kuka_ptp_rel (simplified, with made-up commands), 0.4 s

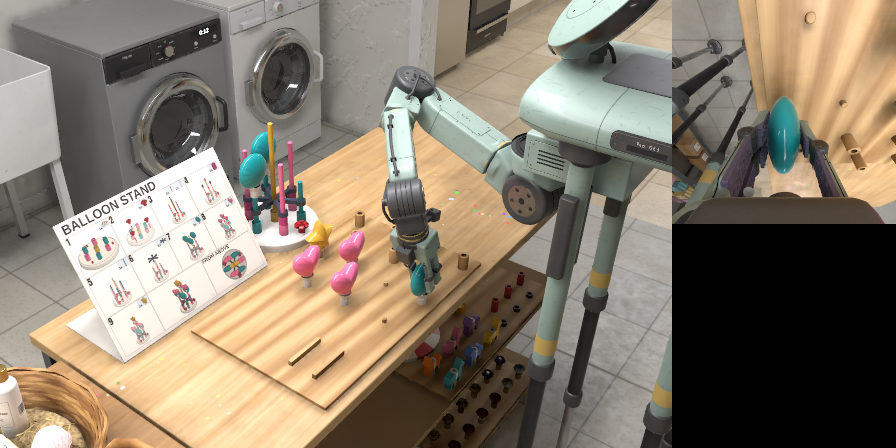R joints 10 109 -85 139 119 -94 37, 372 192 80, 0 -34 -94, 100 0 0, 35. Torso joints 613. Base. Camera -307 1350 1068, 52 -66 -54, -79 -62 -1

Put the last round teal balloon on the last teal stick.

PTP_REL {A1 3.62, A2 1.66, A3 7.57, A4 -3.04, A5 5.68, A6 -5.46, A7 -3.86}
GRIP(0.0)
